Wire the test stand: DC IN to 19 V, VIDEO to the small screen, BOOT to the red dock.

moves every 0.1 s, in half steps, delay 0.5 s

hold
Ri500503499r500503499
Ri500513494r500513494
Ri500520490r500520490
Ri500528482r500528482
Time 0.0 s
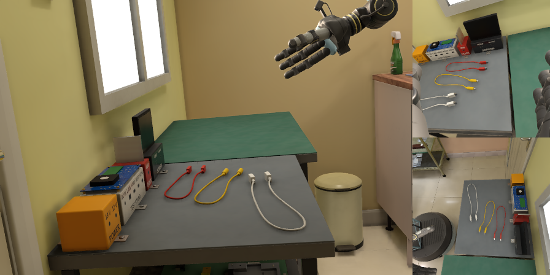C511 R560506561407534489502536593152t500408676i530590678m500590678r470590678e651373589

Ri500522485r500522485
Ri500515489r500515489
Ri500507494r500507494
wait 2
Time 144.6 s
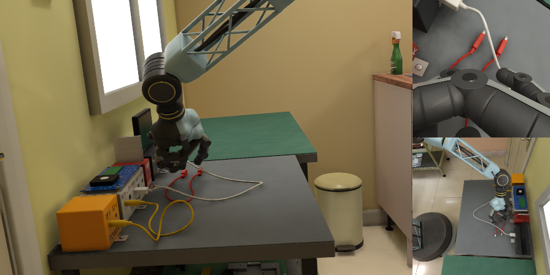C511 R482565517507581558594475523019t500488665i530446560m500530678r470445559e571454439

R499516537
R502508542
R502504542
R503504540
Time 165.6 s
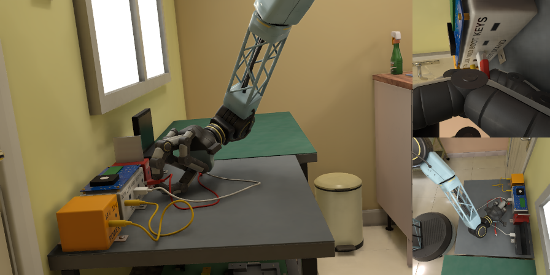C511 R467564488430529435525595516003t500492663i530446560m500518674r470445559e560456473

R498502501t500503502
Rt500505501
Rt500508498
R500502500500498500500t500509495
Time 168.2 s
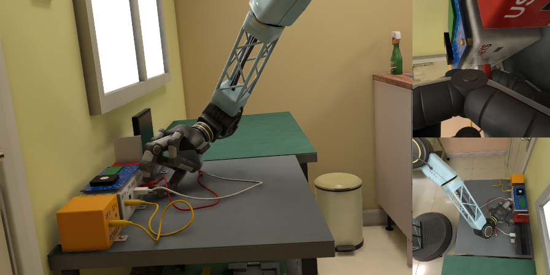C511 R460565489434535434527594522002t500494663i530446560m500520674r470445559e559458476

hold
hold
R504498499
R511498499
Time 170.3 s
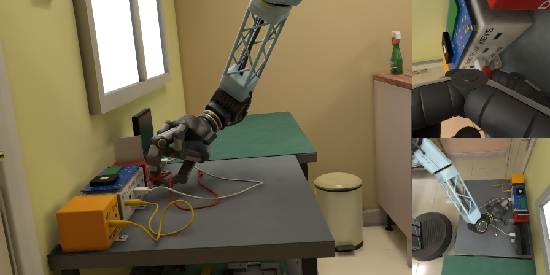C511 R465562490431544443536590526003t500494664i530446560m500520674r470445559e561447465

R511506499538500484500
R510506501538500484500
R510504501540498485500e529504444
R509500505539496487500e531506445
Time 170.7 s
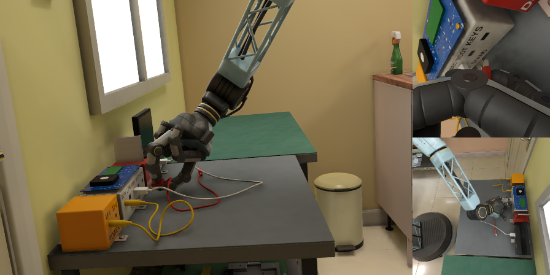C511 R466566491434566464552574542003t500494664i530446560m500520674r470445559e566442450

R511498505539496487500e526506454
R508496509539496487500e525510457
R508494509539496487500e528516456
R507492511539494487500e527522458
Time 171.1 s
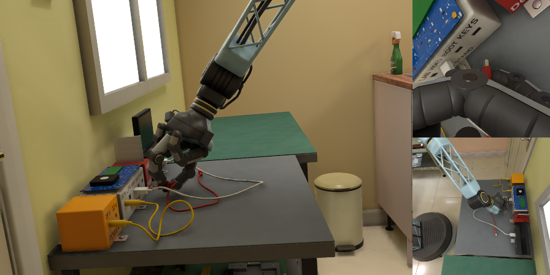C511 R469568491443581484560554559003t500494664i530446560m500520674r470445559e572440438

R505492510537494488500e527538458
R505492512539496489500e533556451
R504492514539496489500e540578449
R502496515539496489500e540594456
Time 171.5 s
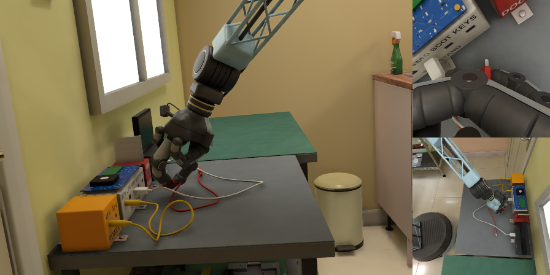C511 R471568492450587503562533571003t500494664i530446560m500520674r470445559e577441428

R503514520533498489500
R502538521523500492500
R501548517514500496500
R502544509505500497500
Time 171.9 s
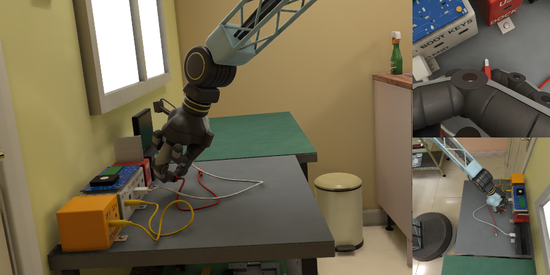C511 R473567495459587528560503580003t500494664i530446560m500520674r470445559e583448419

R501524504
R501508502
hold
hold
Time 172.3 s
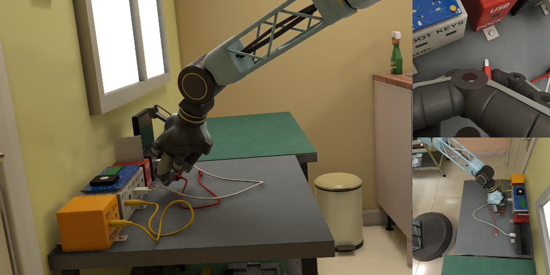C511 R473569500465582546558481579003t500494664i530446560m500520674r470445559e589466414

Rt500490503m500509501
Rt500490501m500513503
Rt500491500
Rm500513503
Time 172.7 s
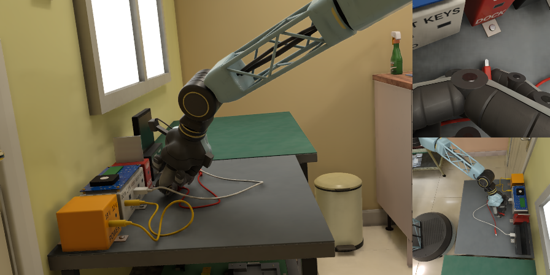C511 R474575501466581548558478578002t500494664i530446560m500520674r470445559e589472415

Rt500498498m500510502
Rt500502497m500506502
Rt500506497m500497501
Rt500505500m500490500
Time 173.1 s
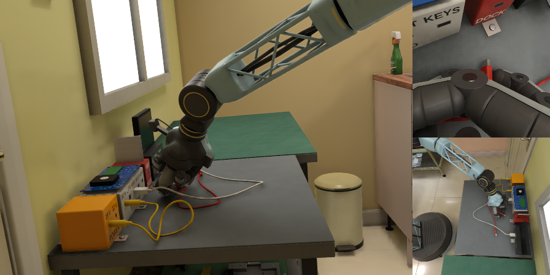C511 R474575501466581548558478578015t500488664i530446560m500527675r470445559e589472415

Rt500503500m500490499
R498502499
Rt500500498
Rt500501498m500494499
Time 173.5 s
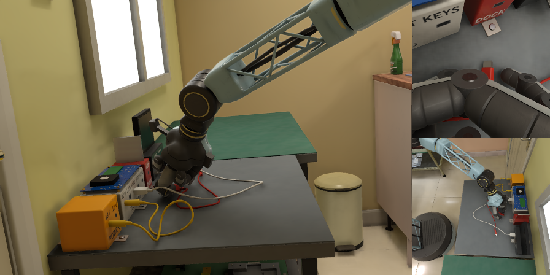C511 R474575501466581548558478578026t500487661i530446560m500537678r470445559e589472415

Rt500500501
R499498498
R499486498t500499503
R502472499
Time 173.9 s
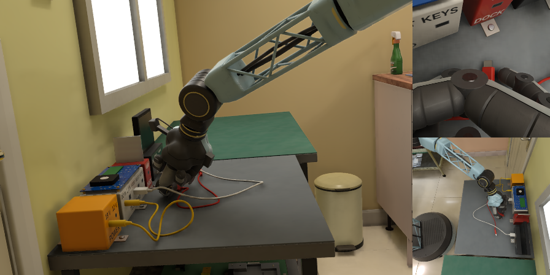C511 R474575501466581548558478578019t500491661i530446560m500533678r470445559e589472415

R507460498t500499502e508478486
R510458495t500499502m500499500e511478483
R510464495t500499502e511478484
R507474498t500499502e505482491
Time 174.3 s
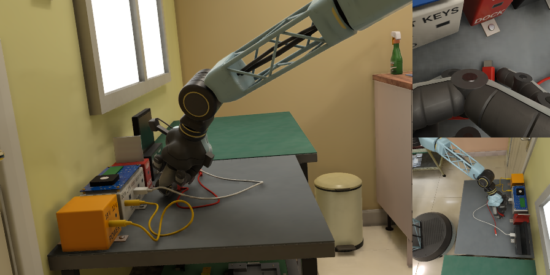C511 R474575501466581548558478578015t500491661i530446560m500529678r470445559e589472415

Re504492495
hold
R500500500t500500501
hold
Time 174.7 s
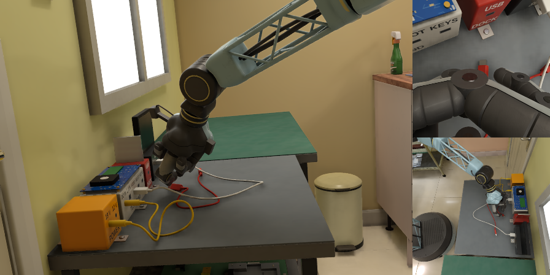C511 R475568500466581548558478579014t500490663i530446560m500527677r470445559e590467412

Rr500497511
hold
Rr500497511
Rr500498511
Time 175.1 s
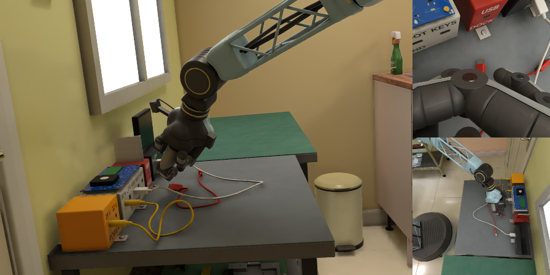C511 R476565500466581548558478578014t500489665i530446560m500527677r470445559e591464411

Rr500498511
Rr500499512
Rr500499512
Rr500500512
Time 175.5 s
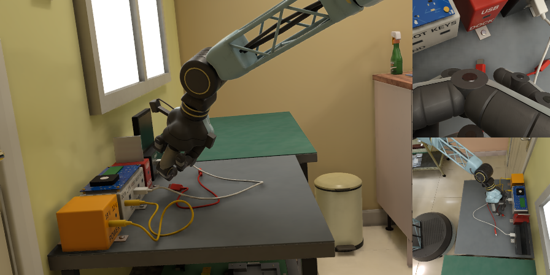C511 R476564500466581548558478578014t500489666i530446560m500527677r470443566e591465411

Rr500500512
Rr500501512
Rr500501512
Rr500501512
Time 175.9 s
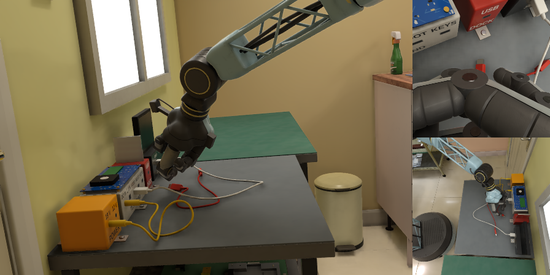C511 R476564500466581548558478578014t500489666i530446560m500527677r470440578e591465411

Rr500502512
Rr500505504
Rr500503512
Rr500503512
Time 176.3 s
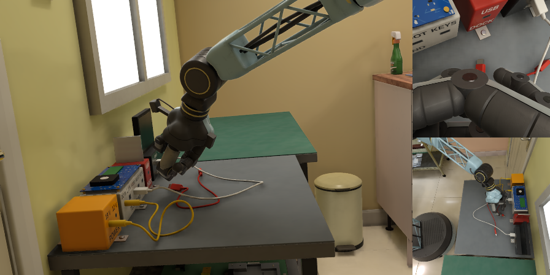C511 R476564500466581548558478578014t500489666i530446560m500527677r470440593e591465411

Rr500503512
Rr500504512
Rr500505512
Rr500505512
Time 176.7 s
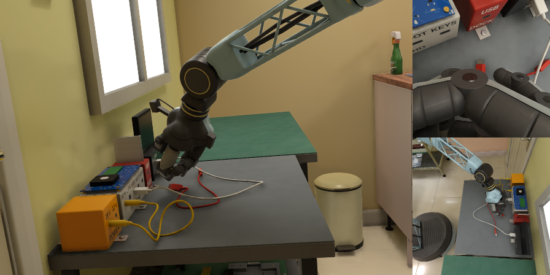C511 R476564500466581548558478578014t500489666i530446560m500527677r470442605e591465411

Rr500506512
Rr500506512
Rr500507511
Rr500507511
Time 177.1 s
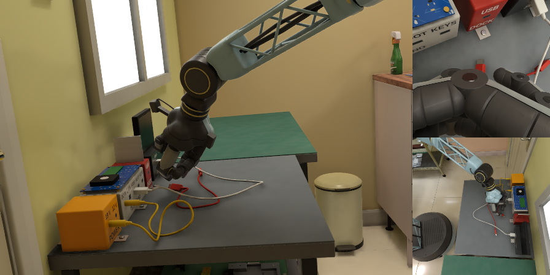C511 R476564500466581548558478578014t500489666i530446560m500527677r470446618e591465411

Rr500508511
Rr500508511
Rr500509510
R502500499r500509510
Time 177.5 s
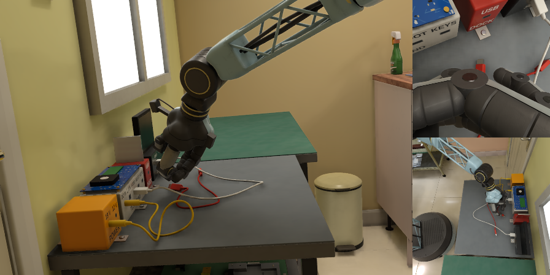C511 R476564500466581548558478578014t500489666i530446560m500527677r470453635e591465411

R505500497502502501500r500509510
R506498495r500510509
R506498495501502502500r500510509
R502498499501504502500r500511509
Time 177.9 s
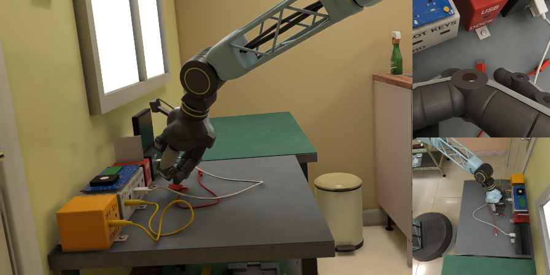C511 R476564500466581548558478578014t500489666i530446560m500527677r470462648e591465411

R504500499501506502500r500511508
R503498497501504502500r500512508
R504498495501504502500r500512508
R503498497503504503500r500512507
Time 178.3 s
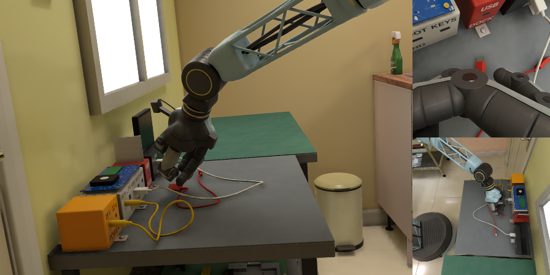C511 R477565499466581549559478578014t500489666i530446560m500527677r470472658e592465410

R503500497503504503500r500513507
R505500497501506502500r500513506
R505500497501506502500r500513506
R503500497502504501500r500513505
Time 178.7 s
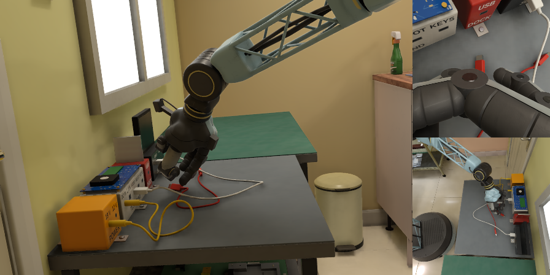C511 R478564498466579551562478576014t500489666i530446560m500527677r470487670e594467409

R503500497504504501500r500514505
R503498497503504503500r500514504
R505500497501504502500r500514504
R503498497501506502500r500514503
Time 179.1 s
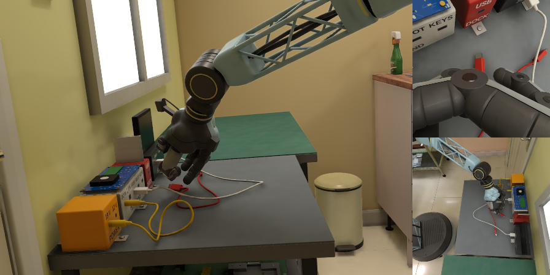C511 R478564498467578553565478573014t500489666i530446560m500527677r470502678e596470407

R502500499501506502500r500515503
R503500497503504503500r500515502
R505498497503504503500r500515501
R505500497501504502500r500515501
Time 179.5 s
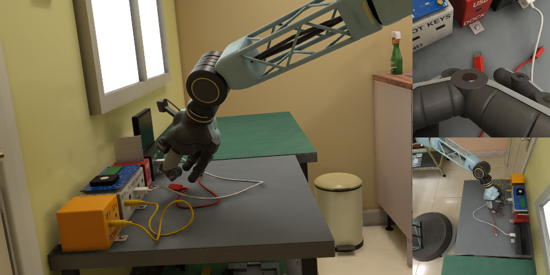C511 R479564497467576555568478570014t500489666i530446560m500527677r470518684e598473406

R503500497501504502500r500515500
R504500495r500515500
R506498495502502501500r500515499
R505498497r500515498
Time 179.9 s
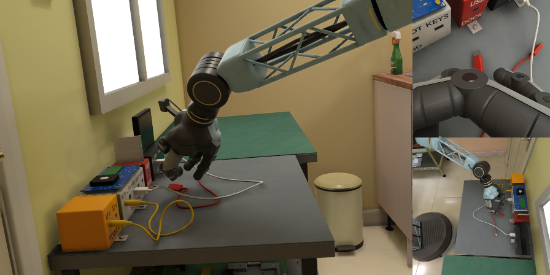C511 R480564496468575558570478568014t500489666i530446560m500527677r470535687e599475405

R502500499500502500500r500515498
Rr500515497
Rr500515497
Rr500515496
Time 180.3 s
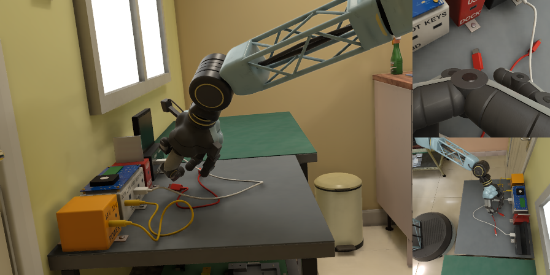C511 R481564496468574559572479566014t500489666i530446560m500527677r470553688e601478404

Rr500515495
Rm500503501r500514495
Rr500514494
Rm500503501r500514494
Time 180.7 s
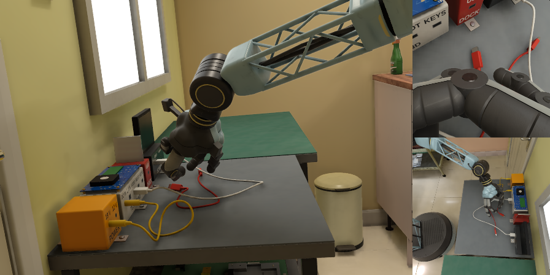C511 R481563495469574560573479565014t500489666i530446560m500527677r470571685e602478404

Rm500502500r500513494
Rr500511494
Rt500499501
Rt500493507r500505497
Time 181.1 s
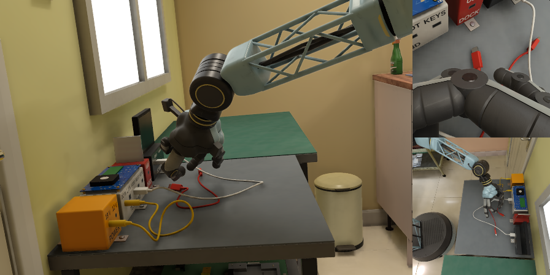C511 R481563495469574560573479565015t500489666i530446560m500528678r470589680e602478404

Rt500493507r500505497
Rt500493506
Rt500496503r500505497
Rt500497502r500505496
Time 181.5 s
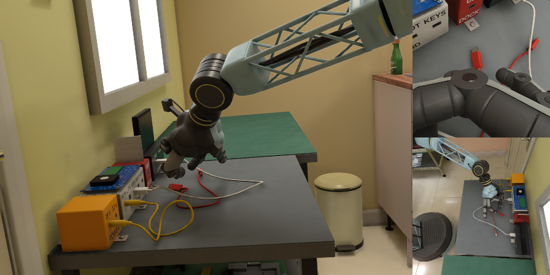C511 R481563495469574560573479565018t500488668i530446560m500530678r470604673e602478404

Rr500505496
Rr500505496
R496506505r500505496
R486518512498500501500
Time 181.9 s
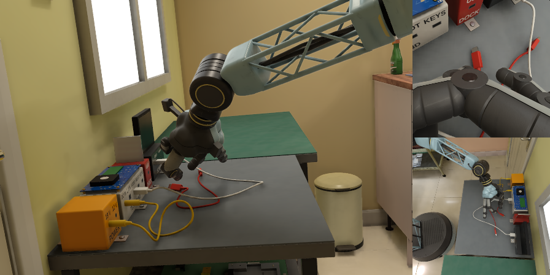C511 R481563495469574560573479565026t500481675i530446560m500530678r470607671e602478404

R477530520
R472536523r500505496
R475536520499500502500
R484534512
R494526507r500505496
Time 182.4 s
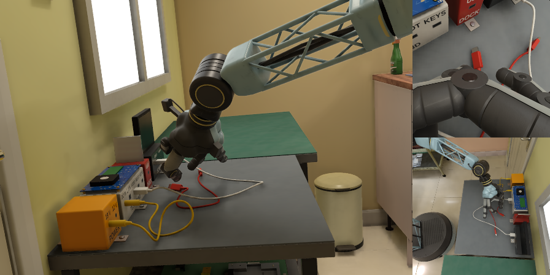C511 R481564495469574560573479565028t500479676i530446560m500530678r470607671e601478404

hold
Rt500496502
R503514503t500493503r500505497
Rt500490504
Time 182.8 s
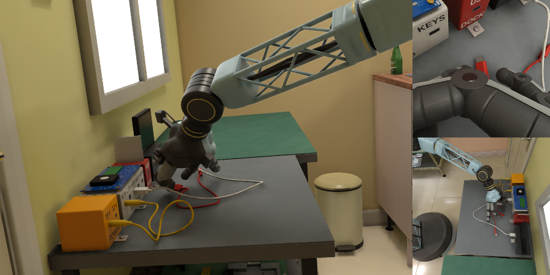C511 R476571500468574559574480565028t500479676i530446560m500530678r470606672e596483410

Rt500494503m500494502
Rt500508500m500487496r500505496
Rt500512499m500487496r500505496
Rm500487496r500505496
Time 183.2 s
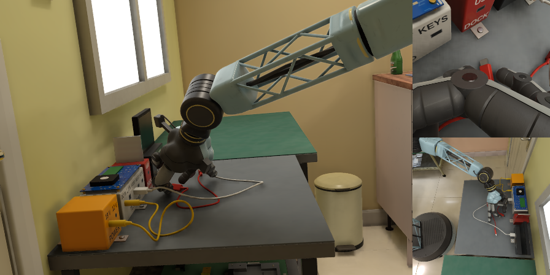C511 R474573500467574559574481565024t500483674i530446560m500530678r470605672e596484411

Rt500509498m500487495r500505496
Rt500507499m500487495
Rt500506499m500489496
Rt500507499m500491497
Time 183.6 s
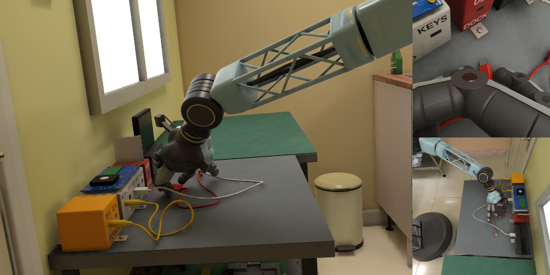C511 R475572500467574559574481565019t500483675i530446560m500525679r470609669e596484411

Rt500507499r500505496
Rt500507499
Rt500507499m499491497
Rt500507498m499490497r500505496
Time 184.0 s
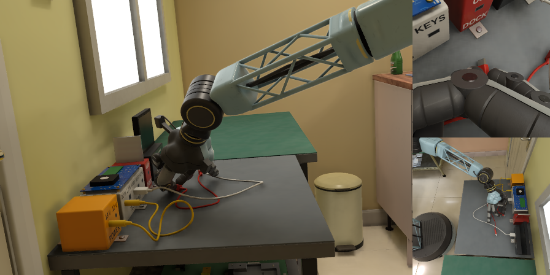C511 R475573501467574559574481565003t500492674i530446560m500518675r470608670e596484412

Rt500507498m499490496
Rt500507499m499490496
Rm499490496r500505496e494492505
Rm499490496e488480505
Rm498490496e486476506
